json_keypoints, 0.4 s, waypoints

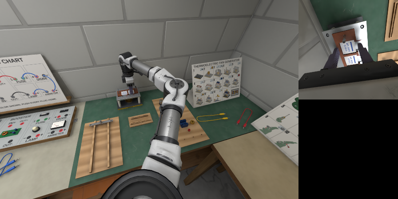R 871 24 105, 0 0 -100, -99 -12 0, 52. Base. Camera 252 -13 588, 72 -11 -69, -15 -99 0
{"arm": {"points": [870.3, 24.1, 225.0, 906.5, 28.6, 105.2, 834.8, 19.6, 104.9]}, "base": [0.0, 0.0, 0.000]}

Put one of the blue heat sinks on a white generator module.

{"arm": {"points": [869.1, 16.9, 262.5, 905.4, 21.4, 142.6, 833.8, 12.4, 142.3]}}
